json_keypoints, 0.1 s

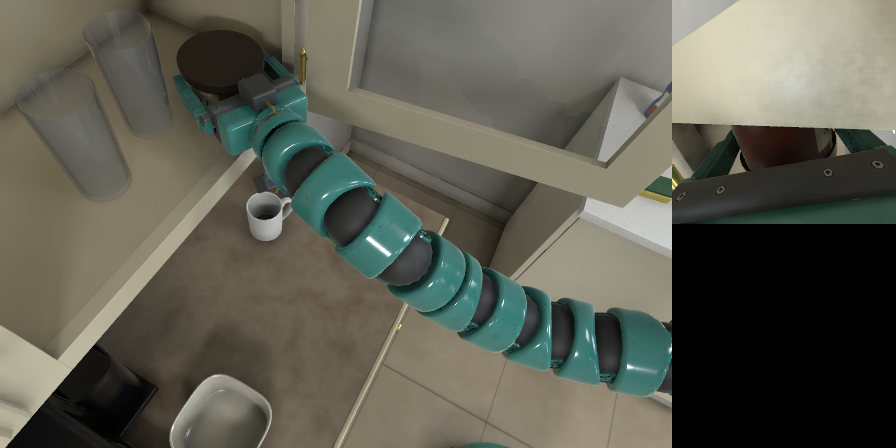R 964 -133 1413, 90 -44 -5, 44 90 0, 106. Camera 636 238 1822, 18 -50 -85, -88 -47 9
{"arm": {"points": [856.1, -79.9, 1418.5, 936.2, -189.0, 1412.9, 991.4, -76.2, 1412.9]}}

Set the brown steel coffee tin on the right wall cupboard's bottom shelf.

{"arm": {"points": [842.1, -73.8, 1418.8, 921.2, -184.9, 1413.6, 978.4, -68.2, 1413.6]}}
